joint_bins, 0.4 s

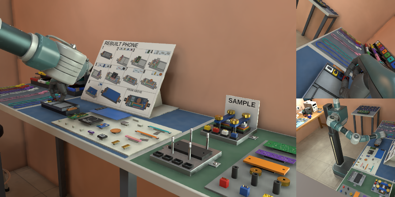R joints 63 7 -78 59 107 -50 -61, 552 199 22, -4 26 -97, -5 96 26, 2, tips 18 34 106, 18 58 108, 6 44 64, -10 42 58, -22 41 52. Torso joints 685. Base. Camera -48 -876 332, 72 65 -25, 68 -74 1

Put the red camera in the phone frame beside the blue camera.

128 128 128 128 128 128 128 17 127 126 128 127 132 128 128 127 132 128 128 130 128 128 130 128 128 128 128
